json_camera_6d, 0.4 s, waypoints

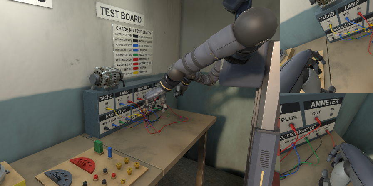R 254 35 1354, -40 91 8, 3 -7 100, 12, tips 17 28 106, 17 66 108, 7 43 74, -10 41 66, -22 39 60. L 71 80 855, 8 92 39, 92 8 -38, 42, tips 15 -8 118, 15 -85 118, 6 -44 75, -10 -40 66, -21 -39 59. Base. Camera 496, 0 -98 -21
{"right": {"position": [0.254, 0.035, 1.354], "rotation": [-0.918, -0.397, -0.003, 0.028, -0.072, 0.997], "gripper": 0.012, "thumb": [0.017, 0.028, 0.106], "index": [0.017, 0.066, 0.108], "middle": [0.007, 0.043, 0.074], "ring": [-0.010, 0.041, 0.066], "little": [-0.022, 0.039, 0.060]}, "left": {"position": [0.071, 0.080, 0.855], "rotation": [0.376, -0.393, 0.839, 0.923, 0.081, -0.376], "gripper": 0.042, "thumb": [0.015, -0.008, 0.118], "index": [0.015, -0.085, 0.118], "middle": [0.006, -0.044, 0.075], "ring": [-0.010, -0.040, 0.066], "little": [-0.021, -0.039, 0.059]}, "base": [0.000, 0.000, 0.000]}

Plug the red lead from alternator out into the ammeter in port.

{"right": {"position": [0.186, 0.109, 1.233], "rotation": [-0.886, -0.273, -0.374, -0.349, -0.138, 0.927], "gripper": 0.013, "thumb": [0.017, 0.028, 0.106], "index": [0.017, 0.066, 0.108], "middle": [0.007, 0.043, 0.074], "ring": [-0.010, 0.041, 0.065], "little": [-0.021, 0.039, 0.060]}, "left": {"position": [0.071, 0.080, 0.855], "rotation": [0.376, -0.393, 0.839, 0.923, 0.081, -0.376], "gripper": 0.041, "thumb": [0.015, -0.008, 0.118], "index": [0.015, -0.086, 0.118], "middle": [0.007, -0.044, 0.074], "ring": [-0.010, -0.041, 0.066], "little": [-0.021, -0.039, 0.059]}, "base": [0.000, 0.000, 0.000]}
